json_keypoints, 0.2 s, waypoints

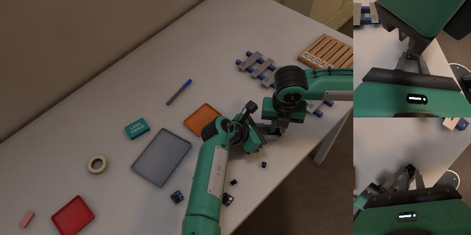R 628 -259 39, 1 -1 -100, -78 -63 0, 17. L 640 -240 17, -26 -77 -58, -95 32 1, 31. Camera 360 204 870, 51 -26 -82, -62 -77 -13
{"right": {"points": [626.4, -257.4, 158.9, 642.4, -246.9, 39.0, 613.4, -270.3, 38.9]}, "left": {"points": [671.3, -147.4, 87.0, 615.5, -231.5, 17.4, 663.6, -247.9, 17.1]}}

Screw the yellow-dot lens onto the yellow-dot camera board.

{"right": {"points": [626.6, -257.0, 158.5, 631.0, -240.0, 38.3, 626.6, -277.0, 38.7]}, "left": {"points": [670.3, -147.6, 88.0, 619.3, -233.3, 17.9, 659.9, -246.5, 17.5]}}
